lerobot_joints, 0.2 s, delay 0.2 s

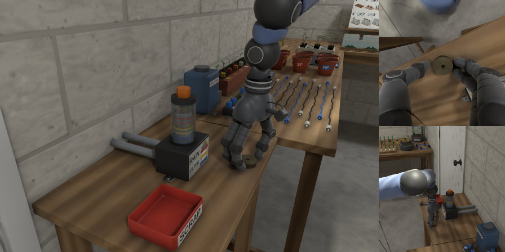R joints 118 27 -117 128 -65 11 110, 584 -72 22, 1 0 -100, 22 98 0, 56, tips 0 -40 177, 15 38 178, -15 39 178. Torso joints 516. Camera 272 492 398, 61 -67 -42, -73 -68 2
{"j1.pos": 118.1, "j2.pos": 27.5, "j3.pos": -116.6, "j4.pos": 127.6, "j5.pos": -65.1, "j6.pos": 11.4, "j7.pos": 109.7, "grip.pos": 37, "thumb_x.pos": 0.0, "thumb_y.pos": -39.7, "thumb_z.pos": 176.8, "index_x.pos": 15.2, "index_y.pos": 38.2, "index_z.pos": 178.0, "middle_x.pos": -15.2, "middle_y.pos": 38.8, "middle_z.pos": 177.7, "t1.pos": 516.1}

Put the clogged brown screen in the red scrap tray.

{"j1.pos": 118.0, "j2.pos": 27.5, "j3.pos": -116.6, "j4.pos": 127.6, "j5.pos": -65.0, "j6.pos": 11.1, "j7.pos": 109.6, "grip.pos": 30, "thumb_x.pos": 0.0, "thumb_y.pos": -33.6, "thumb_z.pos": 176.9, "index_x.pos": 15.2, "index_y.pos": 33.2, "index_z.pos": 178.0, "middle_x.pos": -15.2, "middle_y.pos": 34.8, "middle_z.pos": 177.7, "t1.pos": 515.8}
